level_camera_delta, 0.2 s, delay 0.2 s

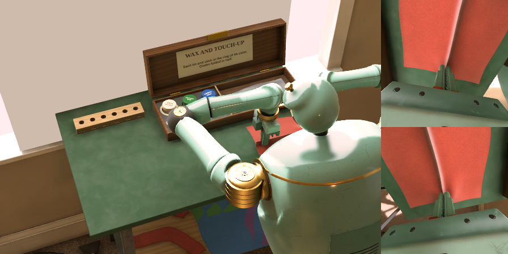R 410 1447 1394, -1 100 1, -31 -1 95, 3. L 229 1446 1337, -1 100 0, 30 0 -95, 2. Base. Camera 2272, -1 72 70, 100 2 0

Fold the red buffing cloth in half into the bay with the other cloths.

R500461501504500502497 L499461501504500502498
